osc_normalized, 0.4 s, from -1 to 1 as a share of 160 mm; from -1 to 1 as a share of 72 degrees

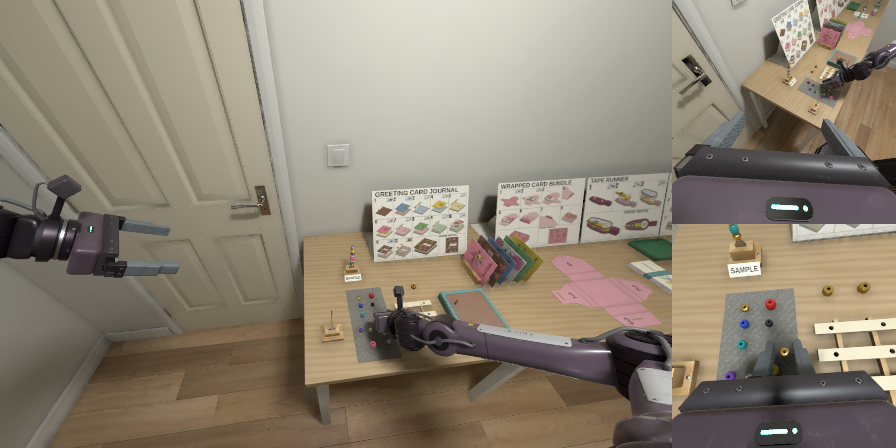R 503 -226 34, 65 0 -76, -1 -100 0, 25. L 497 277 419, 39 -68 -62, -88 -47 -5, 110. Base. Camera 139 -11 735, 77 -11 -63, -14 -99 0

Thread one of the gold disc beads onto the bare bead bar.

[0.002, 0.000, -0.102, 0.000, 0.000, 0.000, 0.54, 0.000, 0.000, 0.000, 0.000, 0.000, 0.000, -1.00, 0.000, 0.000, 0.000]
